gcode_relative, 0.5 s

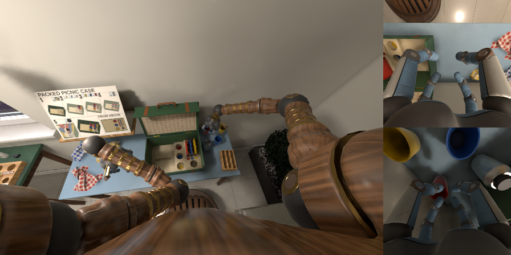R 675 -237 123, 8 12 -99, -19 98 10, 34, tips 0 -27 179, 27 0 179, 0 27 179, -26 0 179. L 389 375 298, 0 0 -100, -71 71 0, 65, tips 0 42 179, 42 0 179, 0 -42 179, -42 0 179. Base. Camera 106 -11 1083, 53 -7 -84, -13 -99 0

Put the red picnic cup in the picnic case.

T1 G91 G1 X0.4 Y0.2 Z-7.8 A0.0 B0.0 C0.0 S34.3
T2 G91 G1 X0.0 Y0.0 Z0.0 A0.0 B0.0 C0.0 S65.4
